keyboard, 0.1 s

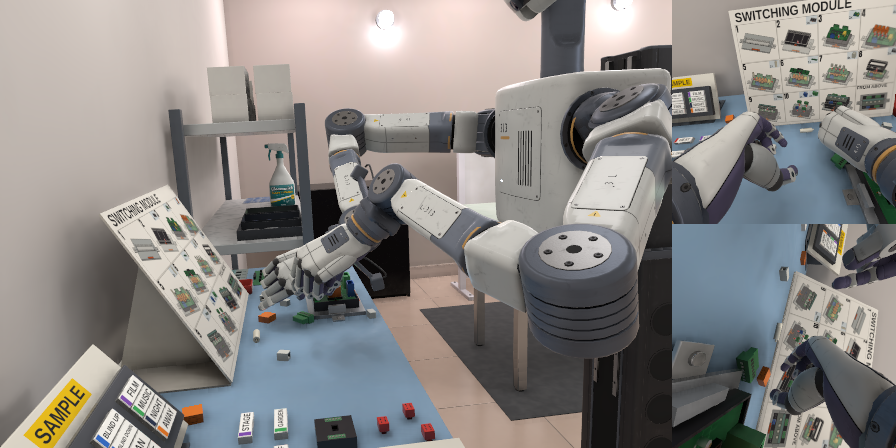R -141 310 921, -70 60 40, -50 0 -87, 19, tips 15 23 124, 15 71 126, 6 43 74, -10 40 66, -22 39 60. L -49 253 795, -19 87 46, 93 0 37, 19, tips 15 -23 124, 15 -71 125, 6 -43 74, -10 -40 65, -22 -39 59. Base. Camera 351, -1 18 98, 100 6 0

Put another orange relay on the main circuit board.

R> f2 L> x1
